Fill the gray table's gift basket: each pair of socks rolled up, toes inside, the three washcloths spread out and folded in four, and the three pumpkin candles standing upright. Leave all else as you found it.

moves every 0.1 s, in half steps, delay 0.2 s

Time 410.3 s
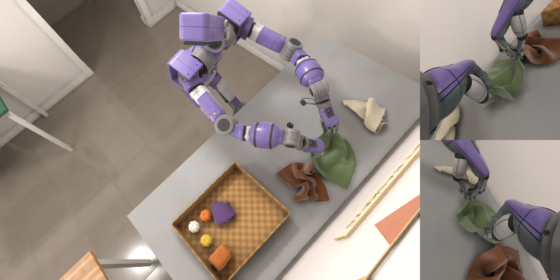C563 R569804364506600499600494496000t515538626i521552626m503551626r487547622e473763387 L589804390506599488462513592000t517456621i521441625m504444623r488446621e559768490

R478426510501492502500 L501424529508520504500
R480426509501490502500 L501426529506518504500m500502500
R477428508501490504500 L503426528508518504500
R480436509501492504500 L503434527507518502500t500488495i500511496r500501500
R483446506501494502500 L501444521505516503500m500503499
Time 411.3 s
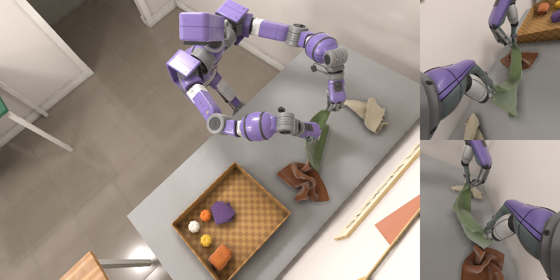C563 R560772368504600500600496508000t515538626i521553626m503551626r487547622e468750382 L589772403500600497490503599000t517456621i521441625m504445624r488446621e564750493

Lt500487495r500501500
Lm500502499
hold
Li499513495m500503499
hold
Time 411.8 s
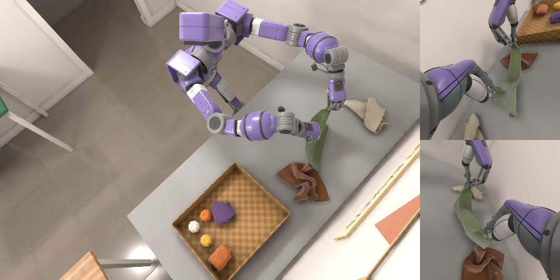C563 R560771368503600500600497509000t515538626i521553626m503551626r487547622e468749382 L589771403500600497491503600000t517455622i521441625m504446624r488447621e564749493

hold
Lt500487494r500501500
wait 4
R498494501 L499494503
R494488502 L498488507502502499500
R487480504498498501500 L496478512
R481472506498496501500e482484491 L491472518502504499500
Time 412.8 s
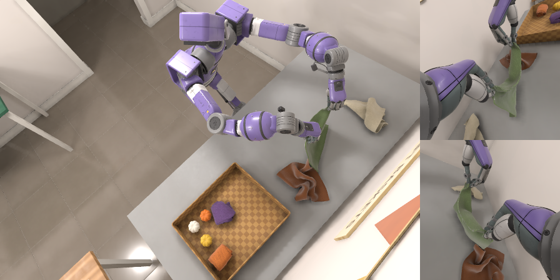C563 R560771368503600500600497509000t515538626i521553626m503551626r487547622e468749382 L589771403500600497491503600000t517455622i521441625m504448623r488448621e564749493

R477464508501496502500 L488464521
R475458506501496502500 L487458523502506499500
R473456507501494502500 L488456527502506499500
R473456507 L488458527503506501500
R471456508501496502500 L487456525e505474515
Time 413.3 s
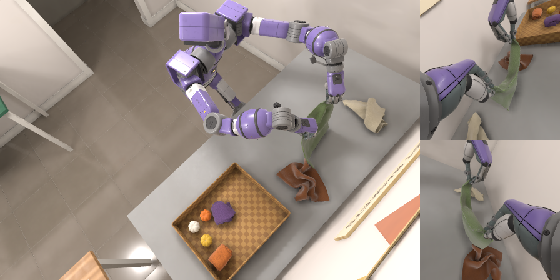C563 R555763370502600500599498512000t515538626i521553626m503551626r487547622e465745380 L587763408501600498494502600000t517455622i521441625m504448623r488448621e566746496

R473458507499494503500 L487456525502504499500
R475460508499494503500 L489460523502506499500
R479468507 L489468518
R484478503501498502500 L494478515503502501500
R490484501 L497484509
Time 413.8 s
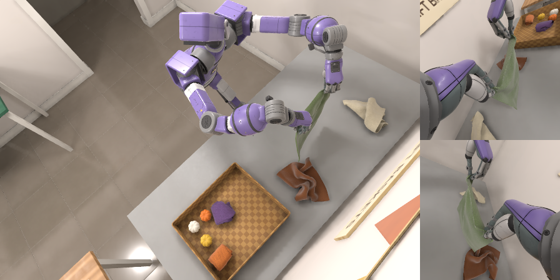C563 R548752372501600499599499516000t515538626i521553626m503551626r487547622e462741379 L584752415501600499499501600000t517455622i521441625m504448623r488448621e567741500

L499492504i499514495
L501498502
R499500498
hold
hold
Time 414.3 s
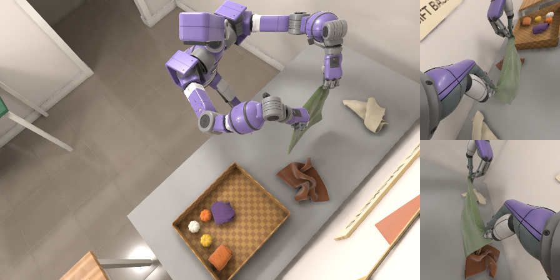C563 R545748372501600500599500517000t515538626i521553626m503551626r487547622e461739379 L583748417500600500500500600000t517455621i522441626m504448623r488448621e567739500

hold
hold
hold
hold
hold
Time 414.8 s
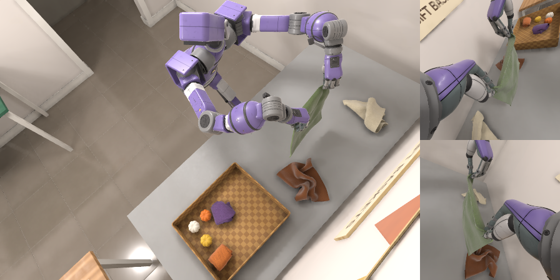C563 R545748372500600500599500517000t515538626i521553626m503551626r487547622e461739379 L583748417500600500500500600000t517455621i522441626m504448623r488448621e567739500

hold
hold
hold
hold
hold
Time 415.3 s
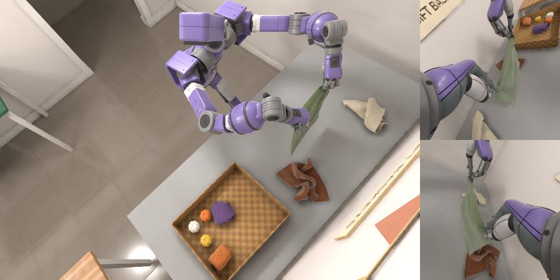C563 R545748372500600500599500517000t515538626i521553626m503551626r487547622e461739379 L583748417500600500500500600000t517455621i522441626m504448623r488448621e567739500

hold
hold
hold
hold
hold
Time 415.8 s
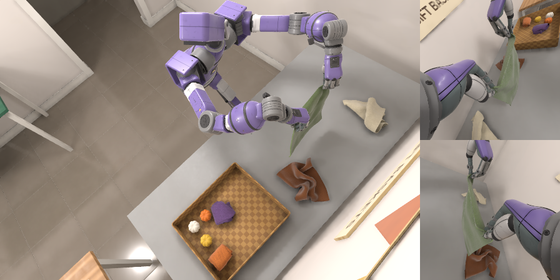C563 R545748372500600500599500517000t515538626i521553626m503551626r487547622e461739379 L583748417500600500500500600000t517455621i522441626m504448623r488448621e567739500

hold
hold
hold
hold
hold
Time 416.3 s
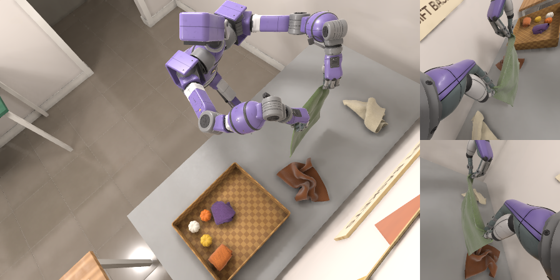C563 R545748372500600500599500517000t515538626i521553626m503551626r487547622e461739379 L583748417500600500500500600000t517455621i522441626m504448623r488448621e567739500

hold
hold
hold
hold
hold
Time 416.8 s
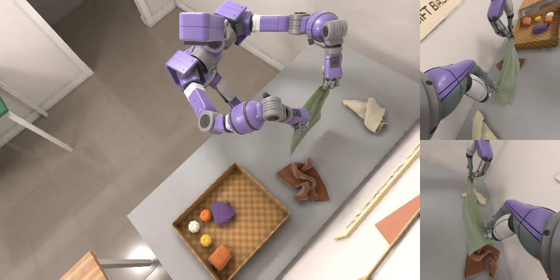C563 R545748372500600500599500517000t515538626i521553626m503551626r487547622e461739379 L583748417500600500500500600000t517455621i522441626m504448623r488448621e567739500

hold
hold
R498506501 L499506503
R497514503 L497512505
R496524506 L496524508
